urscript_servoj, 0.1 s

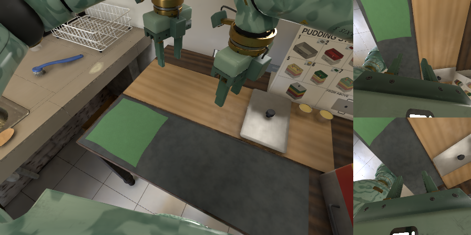R joints 101 21 -79 105 141 -126 77, 419 -51 1079, -1 0 -100, 80 -60 0, 50. L joints 102 25 -82 84 138 -126 158, 528 118 1080, 0 1 -100, 80 -60 -1, 49. Torso joints 328. Base. Head 12 55. Camera 142 14 1353, 56 12 -82, 21 -98 0
servoj([1.7544, 0.3680, -1.3758, 1.8395, 2.4665, -2.2077, 1.3469]) # right
rq_move(140) # right
servoj([1.7768, 0.4338, -1.4237, 1.4656, 2.4009, -2.2036, 2.7499]) # left
rq_move(142) # left
set_torso([0.328])
set_base([0.000, 0.000, 0.0000])
set_head([0.2113, 0.9589])

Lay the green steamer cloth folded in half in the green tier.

servoj([1.7560, 0.3682, -1.3768, 1.8414, 2.4675, -2.2078, 1.3487]) # right
servoj([1.7775, 0.4341, -1.4240, 1.4679, 2.4014, -2.2032, 2.7517]) # left
set_base([0.012, 0.031, 0.1139])
set_head([0.2145, 0.9578])
